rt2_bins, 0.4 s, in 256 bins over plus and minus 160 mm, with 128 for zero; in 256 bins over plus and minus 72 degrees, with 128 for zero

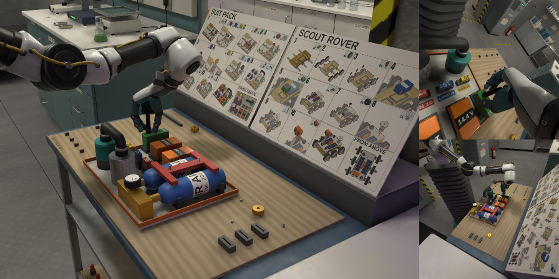R 515 -347 66, 0 0 -100, -9 100 0, 22, tips 15 28 125, 24 65 125, 6 65 125, -10 40 66, -22 39 59. Base. Camera -396 -997 535, 81 41 -42, 45 -89 0

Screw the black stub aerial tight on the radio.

0 128 128 128 128 128 128 197 128 128 128 128 128 128 128 128 128 128 128 128 128 128 128 128 128 128
